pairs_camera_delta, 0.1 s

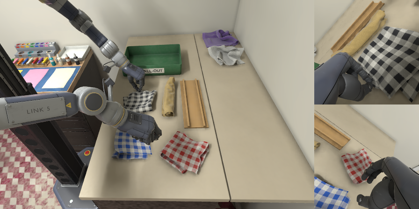R -41 104 636, 6 64 77, 100 -6 -3, 32, tips 15 23 125, 24 70 126, 6 70 125, -10 41 66, -22 40 59. L -94 -78 987, 9 71 69, -95 -14 27, 0, tips 15 -41 123, 17 -51 124, 7 -45 63, -10 -43 56, -22 -42 51. Base. Camera 641, -7 -72 -70

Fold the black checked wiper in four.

R: position x=+0 y=+0 z=+0 grip=-1 thumb thumb_x=+0 thumb_y=-1 thumb_z=-1 index index_x=+0 index_y=+0 index_z=+0 middle middle_x=+0 middle_y=+1 middle_z=+0 ring ring_x=+0 ring_y=+0 ring_z=+0 little little_x=+0 little_y=+0 little_z=+0 | L: position x=-1 y=-4 z=-4 rotation rx=+0.0 ry=-0.4 rz=-0.3 thumb thumb_x=+2 thumb_y=-12 thumb_z=-4 index index_x=+2 index_y=+12 index_z=-5 middle middle_x=+0 middle_y=+0 middle_z=+1 ring ring_x=-1 ring_y=+0 ring_z=+0 little little_x=+0 little_y=+0 little_z=+0
